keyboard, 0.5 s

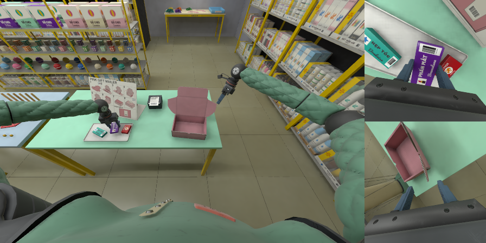R 258 557 649, -37 91 -18, 39 32 86, 61. L -513 737 560, 0 100 0, 98 0 22, 55. Base. Head 6 50. Camera 793, 0 77 64, 100 0 0

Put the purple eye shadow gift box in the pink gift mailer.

L> d98 r51 w1 e2 x3
